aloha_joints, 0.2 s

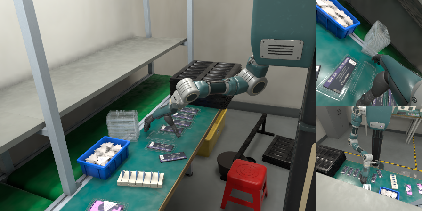R joints 11 17 -51 106 -10 -75 52, 441 24 21, 2 0 -100, 100 5 2, 96, tips 15 -23 117, 21 119 116, 4 118 118, -12 118 115, -28 114 95. Torso joints 754. Base. Camera 9 900 598, 41 -81 -42, -90 -42 -6
[0.198, 0.292, -0.887, 1.842, -0.171, -1.306, 0.905, 1.00, 0.015, -0.023, 0.117, 0.021, 0.119, 0.116, 0.004, 0.118, 0.118, -0.012, 0.118, 0.115, -0.028, 0.114, 0.095, 0.754, 0.000, 0.000, 0.000]

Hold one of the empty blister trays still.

[0.192, 0.291, -0.889, 1.819, -0.179, -1.283, 0.912, 1.00, 0.015, -0.026, 0.115, 0.021, 0.116, 0.118, 0.004, 0.117, 0.119, -0.012, 0.117, 0.116, -0.028, 0.114, 0.094, 0.754, 0.000, 0.000, 0.000]
